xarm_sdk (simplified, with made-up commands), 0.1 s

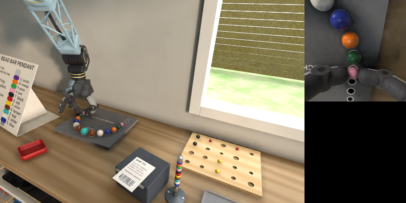R 800 356 23, 0 0 -100, -13 99 1, 12, tips 0 -22 158, 30 111 168, 0 14 160, -30 111 168. Camera 277 -290 480, 79 42 -44, 48 -88 3
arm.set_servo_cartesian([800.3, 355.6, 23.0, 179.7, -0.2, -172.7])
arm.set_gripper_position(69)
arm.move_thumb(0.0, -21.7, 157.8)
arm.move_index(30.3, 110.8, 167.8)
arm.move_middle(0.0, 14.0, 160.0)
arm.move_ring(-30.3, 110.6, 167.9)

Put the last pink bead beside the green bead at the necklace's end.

arm.set_servo_cartesian([800.4, 355.7, 21.8, 179.7, -0.2, -172.7])
arm.set_gripper_position(0)
arm.move_thumb(0.0, -20.7, 157.8)
arm.move_index(30.3, 110.7, 167.8)
arm.move_middle(0.0, 12.1, 159.0)
arm.move_ring(-30.3, 110.5, 167.9)
